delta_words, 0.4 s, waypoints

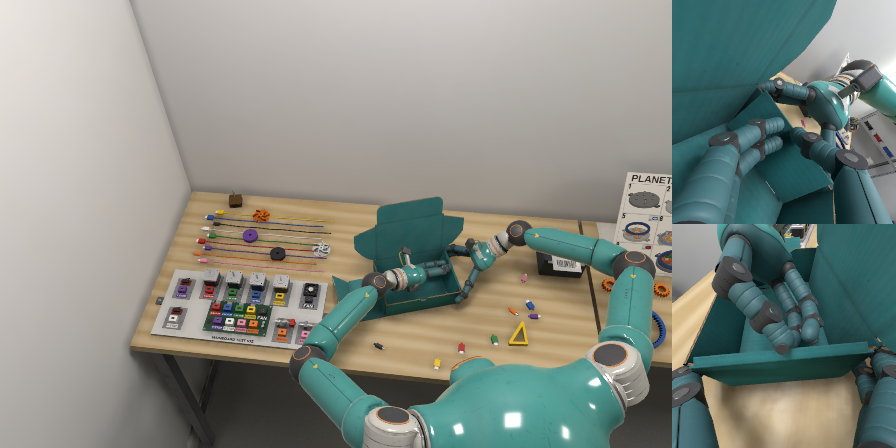R 276 1364 965, -78 60 -15, -16 4 99, 126, tips 0 -89 137, 12 88 138, -12 80 143. L 262 1334 973, 87 26 43, 48 -69 -54, 6, tips 0 15 145, 12 -8 145, -12 -9 144. Base. Camera 1406, -3 76 65, 100 3 0

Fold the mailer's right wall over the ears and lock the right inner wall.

R left 1 down 1 tipaway 0t500521510i500483508m500491504 L right 1 down 5 tipleft 1 open 4t500500500i500496501m500495502 B500500500
